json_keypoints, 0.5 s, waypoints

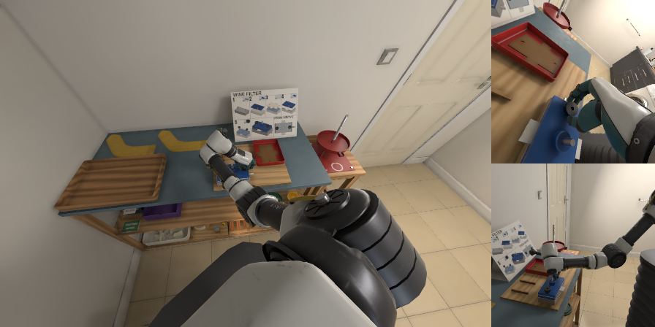R 451 -390 892, -1 -1 -100, -61 -80 1, 25, tips 7 27 124, 24 65 125, 6 68 125, -10 43 56, -22 42 51. Base. Head -41 50. Camera 53 -54 1539, 49 -42 -77, -65 -76 0
{"arm": {"points": [452.2, -389.1, 1011.7, 464.8, -372.1, 891.5, 437.9, -407.6, 891.9], "thumb": [7.4, 26.8, 123.6], "index": [24.5, 65.1, 124.9], "middle": [6.4, 67.7, 125.1], "ring": [-10.4, 42.8, 56.0], "little": [-22.0, 42.0, 50.7]}, "base": [0.0, 0.0, 0.000], "head": [-0.711, 0.868]}

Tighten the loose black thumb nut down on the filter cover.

{"arm": {"points": [451.1, -389.5, 1011.0, 484.9, -343.9, 890.7, 415.3, -435.0, 891.3], "thumb": [13.2, -10.5, 123.1], "index": [24.6, 104.4, 125.0], "middle": [6.6, 106.5, 125.1], "ring": [-10.4, 41.2, 62.8], "little": [-21.1, 39.7, 57.4]}, "base": [-0.1, 0.0, 0.000]}
